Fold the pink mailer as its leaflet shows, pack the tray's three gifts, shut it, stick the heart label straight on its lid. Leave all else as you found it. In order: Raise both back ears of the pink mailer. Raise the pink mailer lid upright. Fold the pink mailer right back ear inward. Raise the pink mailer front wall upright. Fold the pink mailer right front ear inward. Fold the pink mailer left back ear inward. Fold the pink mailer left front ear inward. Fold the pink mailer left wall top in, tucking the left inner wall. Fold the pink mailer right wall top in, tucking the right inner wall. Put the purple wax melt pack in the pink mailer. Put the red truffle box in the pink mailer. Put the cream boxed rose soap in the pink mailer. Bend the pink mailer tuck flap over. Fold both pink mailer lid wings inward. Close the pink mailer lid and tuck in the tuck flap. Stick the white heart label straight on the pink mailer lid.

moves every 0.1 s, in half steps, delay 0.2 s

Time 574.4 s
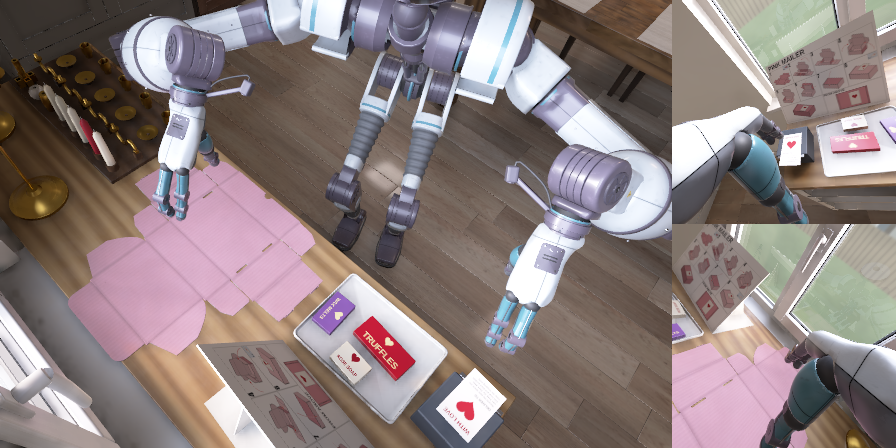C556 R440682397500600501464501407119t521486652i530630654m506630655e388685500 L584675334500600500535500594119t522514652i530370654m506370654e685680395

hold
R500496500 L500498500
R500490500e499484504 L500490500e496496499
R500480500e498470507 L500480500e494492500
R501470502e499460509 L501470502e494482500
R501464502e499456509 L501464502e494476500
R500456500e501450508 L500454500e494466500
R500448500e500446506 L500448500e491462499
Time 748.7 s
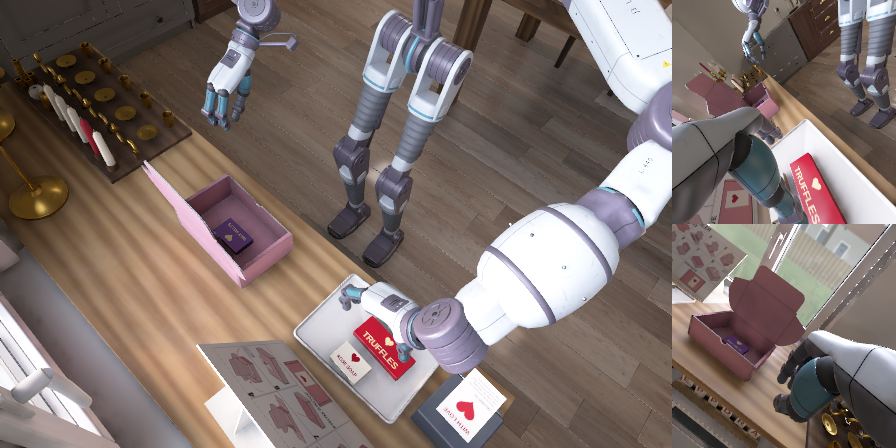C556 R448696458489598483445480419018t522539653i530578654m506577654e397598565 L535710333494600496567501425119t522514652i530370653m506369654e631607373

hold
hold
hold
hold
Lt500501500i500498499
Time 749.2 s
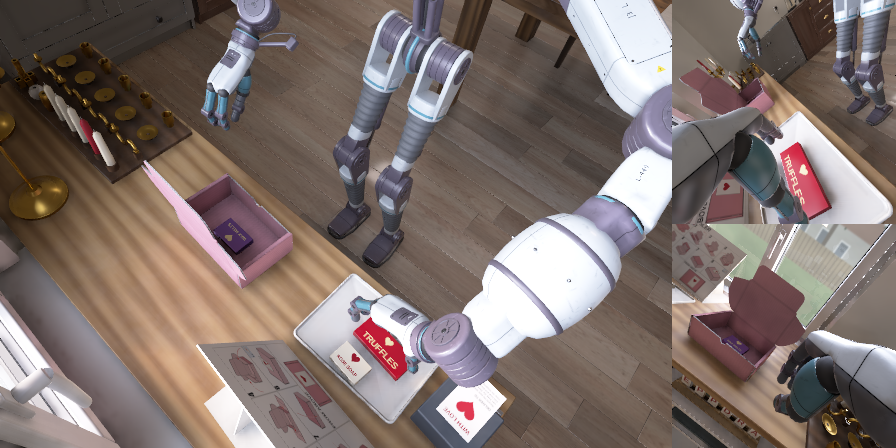C556 R448696458489598483445480419018t522539653i530578654m506577654e397598565 L539715331495600496567500425119t522514652i530370653m506369654e630610374

Lt500508496i500490495m500495497
Lt498517491i500481489m500484491
Lt500524484i500474482m500481486
Lt501522483i500478482m500481485
Li500488488m500483485
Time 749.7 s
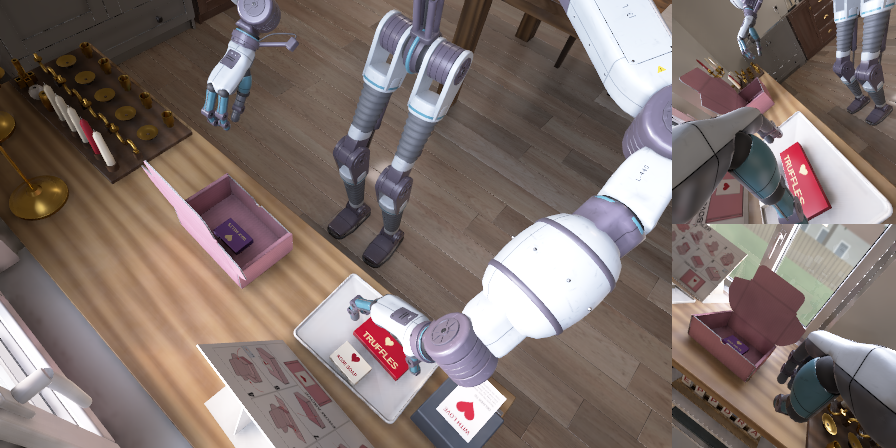C556 R448696458489598483445480419018t522539653i530578654m506577654e397598565 L539715330495600496567500425119t521522648i530363651m506364651e630609374

Lt497507493i500493492m500489490
Lt499502497
hold
Lt501496502i500506506m500504505
Lt501493506i500510509m500508508
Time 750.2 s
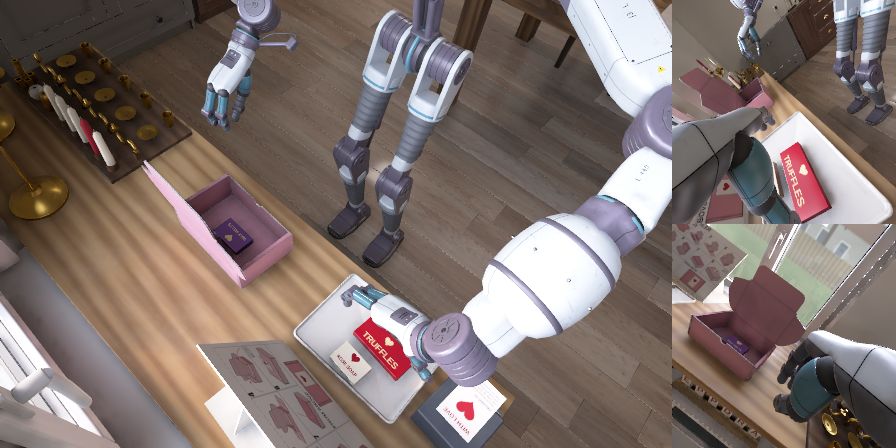C556 R448696458489598483445480419018t522539653i530578654m506577654e397598565 L539715330495600496567500425119t520544631i530341631m505340632e630609374

Lt500490509i500512511m500511510
Lt500489510i500512510m500511510
Lt500489508i500505504m500511508
Lt500491506i500505504m500505504
Lt500496503i500502501m500501500
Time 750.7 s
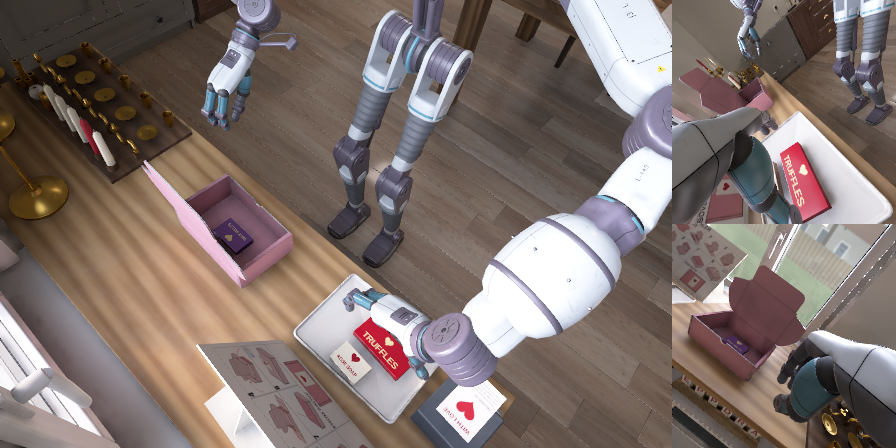C556 R448696458489598483445480419018t522539653i530578654m506577654e397598565 L539715330495600496567500425119t521535639i530352642m505350642e630609374

Lt500505496i500504502m500500499
Lt500509495i500502501m500501501
Lt500504497m500502502
Lt500497502
hold
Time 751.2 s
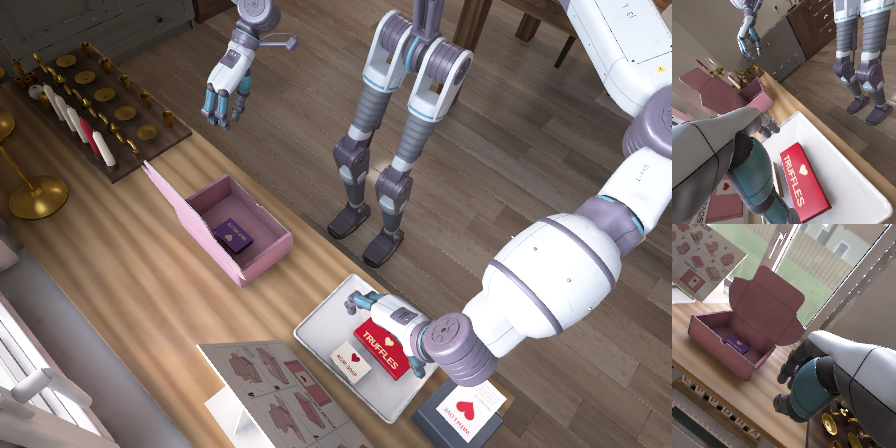C556 R448696458489598483445480419018t522539653i530578654m506577654e397598565 L539715330495600496567500425119t521531641i530358646m506356645e630609374

Lt500495503
Lt500497501i500502501m500501501
Lt500494502i500505502m500503501
Lt500499501i500499500m501500500
Lt501500500i500498499m500499499
